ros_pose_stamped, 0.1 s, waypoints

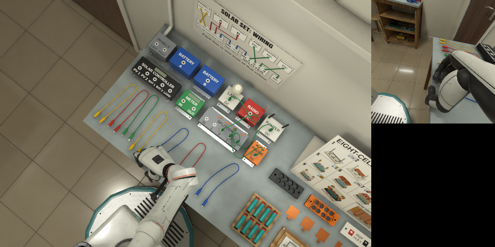R 345 228 10, -37 5 -93, 14 99 -1, 10, tips 24 44 155, 25 89 156, 9 62 105, -14 57 94, -31 56 84. Base. Camera 441 90 1404, 12 11 -99, 72 -70 1
pose: {position: {x: 0.3446, y: 0.2279, z: 0.0101}, orientation: {x: -0.069, y: -0.979, z: -0.010, w: 0.190}}
gripper: {position: 0.0097}
thumb: {thumb_x: 0.0244, thumb_y: 0.0444, thumb_z: 0.1545}
index: {index_x: 0.0248, index_y: 0.0891, index_z: 0.1560}
middle: {middle_x: 0.0092, middle_y: 0.0617, middle_z: 0.1051}
ring: {ring_x: -0.0142, ring_y: 0.0572, ring_z: 0.0941}
little: {little_x: -0.0308, little_y: 0.0560, little_z: 0.0841}
base: {forward: 0.0000, left: 0.0000, turn_left: 0.000}

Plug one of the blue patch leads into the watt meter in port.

pose: {position: {x: 0.3493, y: 0.2273, z: 0.0014}, orientation: {x: -0.064, y: -0.980, z: -0.009, w: 0.190}}
thumb: {thumb_x: 0.0245, thumb_y: 0.0443, thumb_z: 0.1544}
index: {index_x: 0.0244, index_y: 0.0891, index_z: 0.1559}
middle: {middle_x: 0.0091, middle_y: 0.0617, middle_z: 0.1053}
ring: {ring_x: -0.0144, ring_y: 0.0573, ring_z: 0.0933}
little: {little_x: -0.0301, little_y: 0.0560, little_z: 0.0834}
base: {forward: -0.0002, left: 0.0001, turn_left: 0.000}
